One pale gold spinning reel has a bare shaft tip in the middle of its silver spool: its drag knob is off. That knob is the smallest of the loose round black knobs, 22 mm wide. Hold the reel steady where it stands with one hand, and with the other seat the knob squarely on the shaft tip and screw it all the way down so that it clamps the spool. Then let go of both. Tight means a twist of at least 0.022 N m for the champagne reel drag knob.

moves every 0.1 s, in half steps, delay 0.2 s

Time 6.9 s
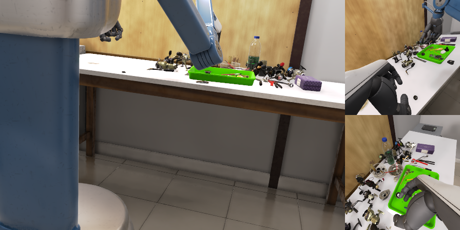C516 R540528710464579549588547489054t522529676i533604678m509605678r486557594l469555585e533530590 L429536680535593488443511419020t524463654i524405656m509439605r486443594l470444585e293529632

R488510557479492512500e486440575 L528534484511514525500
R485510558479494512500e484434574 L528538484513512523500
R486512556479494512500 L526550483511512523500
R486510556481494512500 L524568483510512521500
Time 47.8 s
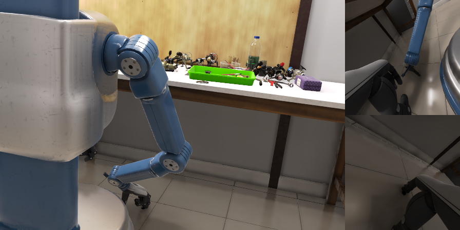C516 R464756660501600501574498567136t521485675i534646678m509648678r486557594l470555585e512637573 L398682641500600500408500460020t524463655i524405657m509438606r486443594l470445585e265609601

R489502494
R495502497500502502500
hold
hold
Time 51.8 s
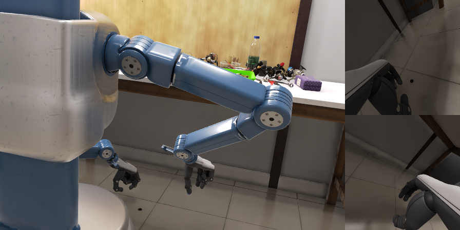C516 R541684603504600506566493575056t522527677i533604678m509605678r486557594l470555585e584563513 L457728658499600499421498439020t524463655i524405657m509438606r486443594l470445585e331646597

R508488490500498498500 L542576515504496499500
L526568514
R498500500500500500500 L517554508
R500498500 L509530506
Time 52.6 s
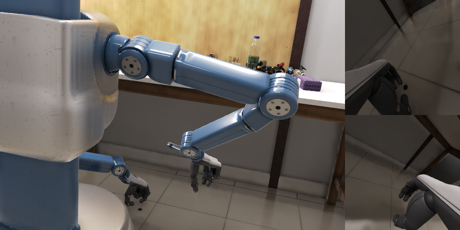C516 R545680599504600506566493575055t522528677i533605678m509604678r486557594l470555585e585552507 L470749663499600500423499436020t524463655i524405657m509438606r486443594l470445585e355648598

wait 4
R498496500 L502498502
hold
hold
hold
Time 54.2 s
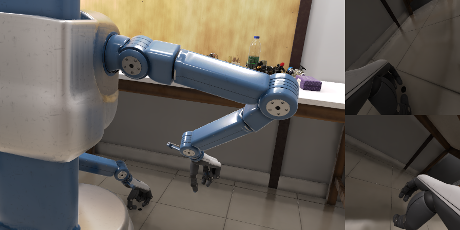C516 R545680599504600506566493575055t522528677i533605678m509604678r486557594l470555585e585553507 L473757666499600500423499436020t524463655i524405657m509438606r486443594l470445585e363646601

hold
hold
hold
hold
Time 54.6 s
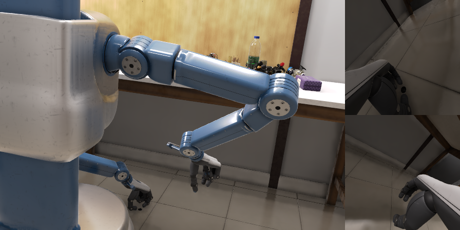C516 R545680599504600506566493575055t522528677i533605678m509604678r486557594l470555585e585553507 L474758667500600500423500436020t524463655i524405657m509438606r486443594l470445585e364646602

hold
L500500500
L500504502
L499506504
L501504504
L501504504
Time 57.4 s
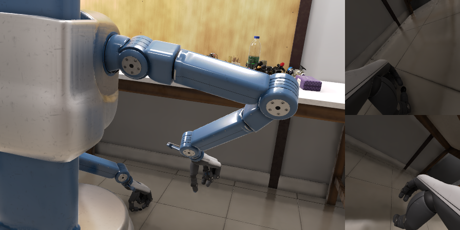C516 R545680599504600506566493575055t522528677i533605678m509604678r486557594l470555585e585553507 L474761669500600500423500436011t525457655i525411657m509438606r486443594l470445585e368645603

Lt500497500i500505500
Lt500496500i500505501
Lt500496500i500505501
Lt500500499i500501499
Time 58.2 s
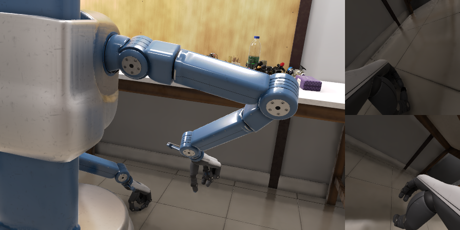C516 R545680599504600506566493575055t522528677i533605678m509604678r486557594l470555585e585553507 L474761669500600500423500436005t525454655i526417656m509438604r486443592l470444583e367645603

Lm500500495r500500496l501499497
Lm500500496r500500496l500499497
Lm500500496r500499496l500500497
Lm500500496r500499496l500499497
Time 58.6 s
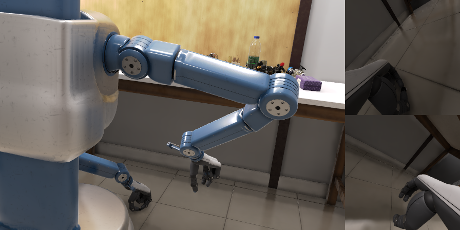C516 R545680599504600506566493575055t522528677i533605678m509604678r486557594l470555585e585553507 L474761669500600500423500436005t524454655i526417657m509439597r486443587l470443579e367645603

hold
L500496500m500498498r499498498l500499498
L500492500
L500488498
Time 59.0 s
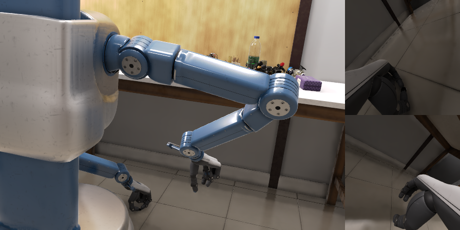C516 R545680599504600506566493575055t522528677i533605678m509604678r486557594l470555585e585553507 L474761669500600500423500436005t524454655i526417657m509439593r486442583l470442575e367645603

L500484500
L498480500
L500476500
L500474500
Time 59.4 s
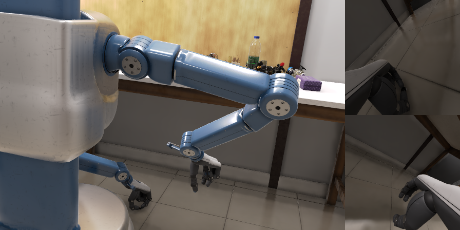C516 R545680599504600506566493575055t522528677i533605678m509604678r486557594l470555585e585553507 L474759669500600500423500436006t524454655i526417657m509437592r486440582l469441574e366645603

L500468502
L500458502
L495440497
L487426493
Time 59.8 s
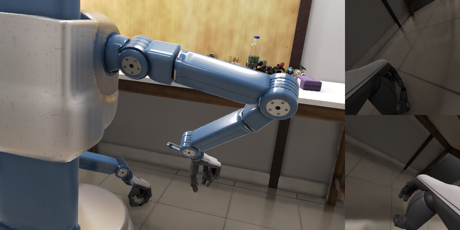C516 R545680599504600506566493575055t522528677i533605678m509604678r486557594l470555585e585553507 L474753669500600500423500436006t524454655i526417657m509437592r486440582l469441574e363646602

L480422489
L472422490498502500500
L460430485498506502500e435498506
L449440481498508502500e428494509
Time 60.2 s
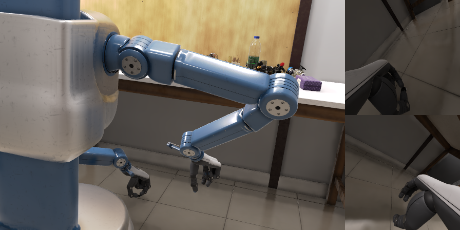C516 R545680599504600506566493575055t522528677i533605678m509604678r486557594l470555585e585553507 L471737667500600501423501436006t524454655i526417657m509437592r486440582l469441574e353647600

L442448477498508502500e425492506
L438450476498508502500e423490504
L438452476498508500500e425488504
L437450478498508500500
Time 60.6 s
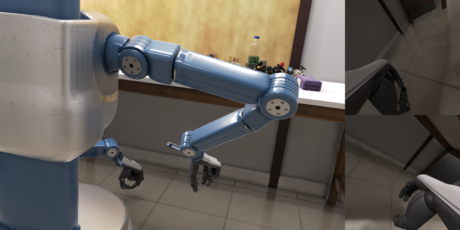C516 R545680599504600506566493575055t522528677i533605678m509604678r486557594l470555585e585553507 L460724663500600501420501440006t524454655i526417657m509437592r486440582l469441574e338646600

L438452476498510502500
L438452476498510502500
L438450476498508502500
L435450478498508502500
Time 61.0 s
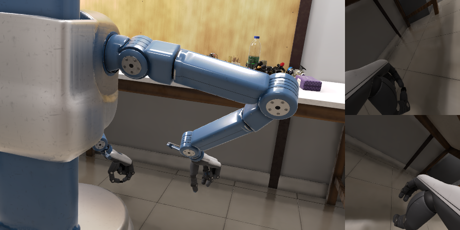C516 R545680599504600506566493575055t522528677i533605678m509604678r486557594l470555585e585553507 L447714657500600501416501445006t524454655i526417657m509437592r486440582l469441574e321644599

L436452476498510502500
L437452478498510502500
L437450478498508502500
L437450478498508502500
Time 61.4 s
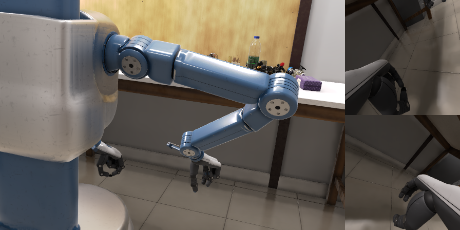C516 R545680599504600506566493575055t522528677i533605678m509604678r486557594l470555585e585553507 L433703652500600501413501451006t524454655i526417657m509437592r486440582l469441574e305638599

L436452476498508502500
L435452478498508502500t501496499i500505497m500500499r500499499
L437450478498508500500
L440452477498508500500
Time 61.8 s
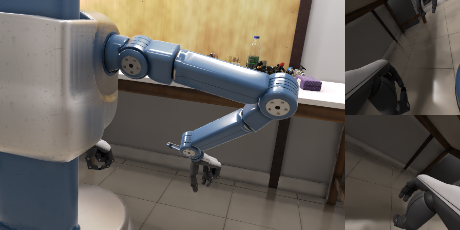C516 R545680599504600506566493575055t522528677i533605678m509604678r486557594l470555585e585553507 L420692647500600501410501456006t524454655i526417657m509437592r486440582l469441574e290630600

L449462481498508502500
L462472488498506502500
L471478492498504502500
L477482493498504502500
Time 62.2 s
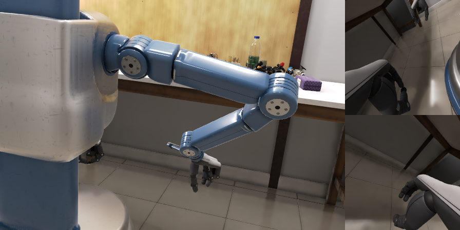C516 R545680599504600506566493575055t522528677i533605678m509604678r486557594l470555585e585553507 L408683642500600501408501461006t525454655i526418656m509437591r486440581l469441574e276619600

L483486492i501503499
L489490496t500497499i500502499m500500502r500501501l501501501
L492496498m500501503r500501503l501501502
Lm500501504l501501503
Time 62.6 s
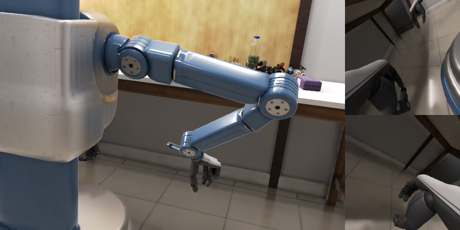C516 R545680599504600506566493575055t522528677i533605678m509604678r486557594l470555585e585553507 L404680640500600500407500463006t525454655i526418656m509437591r486440581l469441574e270614601

Lr500500502
hold
hold
R500494500 L500494500
R500486500e500490500 L500488500e499486506
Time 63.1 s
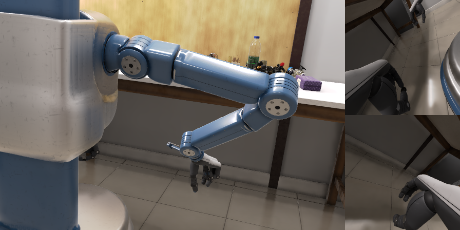C516 R545680599504600506566493575055t522528677i533605678m509604678r486557594l470555585e585553507 L404679640500600500407500463005t525454655i526418657m509438595r486441585l470443577e270613601

R498478500e500482500 L498480500e499476504
R498472500e500476502 L498472500e500470502
R500466500e500470502 L500468498e500468500
R500458500e500462502 L500460500e500462500
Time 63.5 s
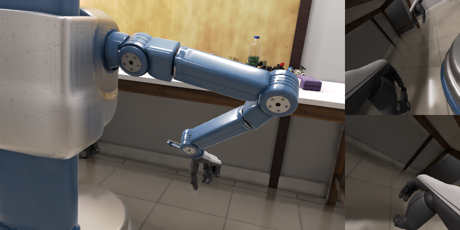C516 R545676599504600506566493575055t522528677i533605678m509604678r486557594l470555585e585550507 L404676640500600500407500463005t525454655i526418657m509438595r486441585l470443577e270610602

R498452498e500456500 L498452500e500458502
R498446500e500452498 L498446500e499456504
R500446500e500452498 L500448500e499456504
R500450500e500454500 L500452500e500456502
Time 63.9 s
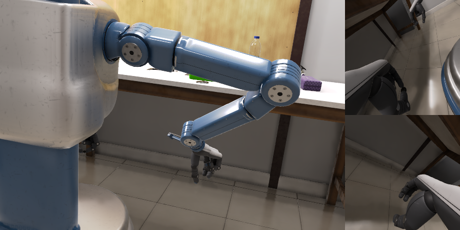C516 R545667599504600506566493575055t522528677i533605678m509604678r486557594l470555585e585542507 L404667640500600500407500463005t525454655i526418657m509438595r486441585l470443577e269602602

R500456500e500458500 L498456498e500456500
R500454500e500458500 L498454498e500456500
R498454498e500458500 L500454500e500458500
R498456498e500460502 L500458500e500458500
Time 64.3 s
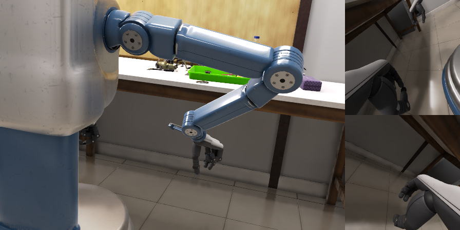C516 R545657599504600506566493575055t522528677i533605678m509604678r486557594l470555585e585532507 L404657640500600500407500463005t525454655i526418657m509438595r486441585l470443577e269593602

R498458500e500460502 L498458500e500458500
R500454500e500458502 L498456500e500458502
R500454500e500458500 L500456500e500458502
R498454500e500458500 L500456500e500458500
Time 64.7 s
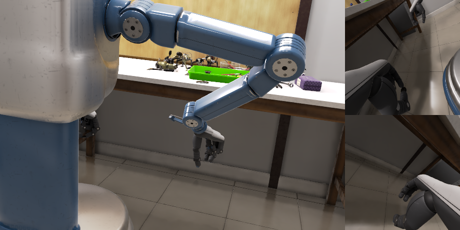C516 R545648599504600506566493575055t522528677i533605678m509604678r486557594l470555585e585523507 L404648640500600500407500463005t525454655i526418657m509438595r486441585l470443577e269583602

R498458498e500460502 L498456500e500458500
R498458500e500462502 L498458500e500458500
R498454500e500458500 L498456500e500458500
R498456500e500458500 L500458498e500458500
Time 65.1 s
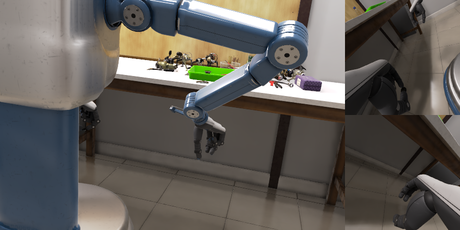C516 R545639599505600506566493575055t522528677i533605678m509604678r486557594l470555585e585513507 L404638640500600500407500463005t525454655i526418657m509438595r486441585l470443577e269574602

R500454500e500458500 L498456498e500456502
R500456500e500458502 L498456500e500458500
R498454498e500458502 L498454500e500458500
R498454500e500458500 L500456500e500458502
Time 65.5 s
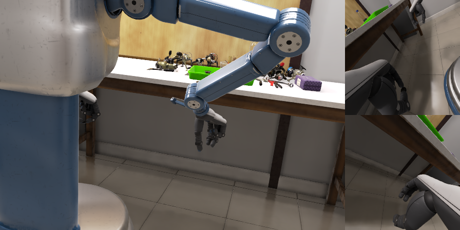C516 R545629599504600506566493575055t522528677i533605678m509604678r486557594l470555585e585504507 L404629640500600500407500463005t525454655i526418657m509438595r486441585l470443577e269565602

R498456498e500460500 L500458500e502458502
R500456500e500460502 L498458500e500458500
R498456500e500460502 L498456498e500458500
R498454500e500458500 L498454498e500458502
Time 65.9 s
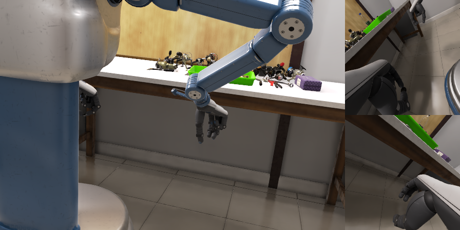C516 R545620599504600506566493575055t522528677i533605678m509604678r486557594l470555585e585495507 L404620640500600500407500463005t525454655i526418657m509438595r486441585l470443577e269556602

R498456500e500460500 L498456500e500458502
R498456500e500458500 L498458500e500458500
R498456500e500458502 L498458500e500458500
R498454498e500458502 L498456500e500458500
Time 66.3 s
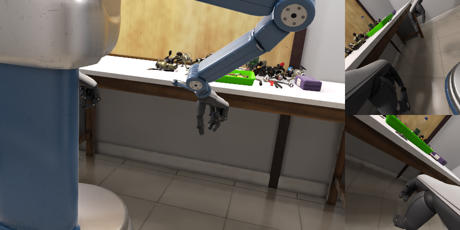C516 R545611599504600506566493575055t522528677i533605678m509604678r486557594l470555585e585486507 L404611640500600500407500463005t525454655i526418657m509438595r486441585l470443577e269547602

R500454498e500458500 L498456500e500458502
R498456498e500460500 L498456500e502460502
R498460500e500464502 L500460500e502462500
R498464500e499466504 L500464498e502460498
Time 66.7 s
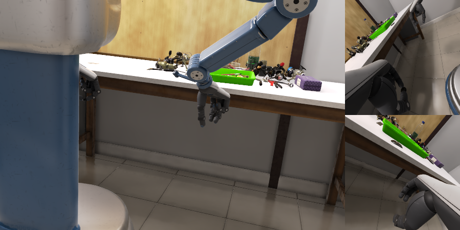C516 R545602599505600506566493575055t522528677i533605678m509604678r486557594l470555585e585476507 L404602640500600500407500463005t525454655i526418657m509438595r486441585l470443577e269537602

R498470500e499470504 L498472498e501462496
R498478500e500480502 L498480498e500474498
R498486500e500490502 L498488500e500488500
L498492500
